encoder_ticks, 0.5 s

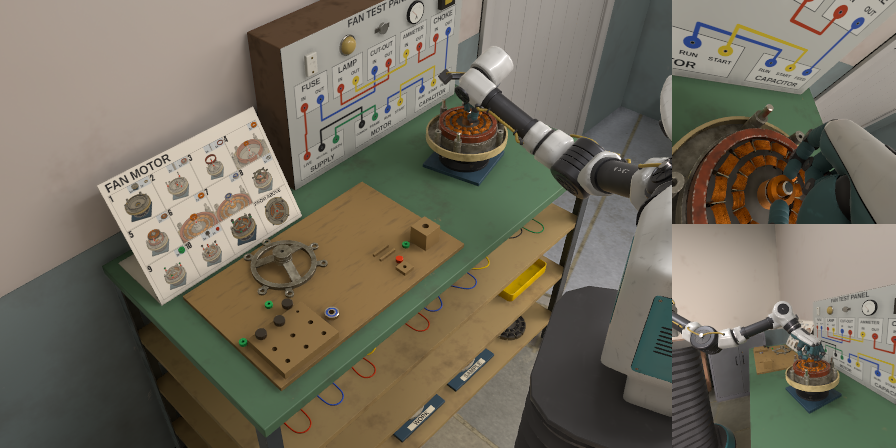R joints 41 44 62 10 -79 38, 506 -665 140, -1 0 -100, 50 -87 -1, 12, tips 17 28 107, 18 64 108, 6 46 62, -10 43 56, -22 42 51. Torso joints 345. Base. Camera 122 766 1098, 36 -65 -67, -89 -45 -4
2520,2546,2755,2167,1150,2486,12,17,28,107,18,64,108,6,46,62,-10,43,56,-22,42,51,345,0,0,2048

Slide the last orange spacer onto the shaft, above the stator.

2516,2543,2745,2166,1162,2487,0,18,35,104,19,54,103,6,46,62,-11,42,56,-22,42,51,344,0,0,2048
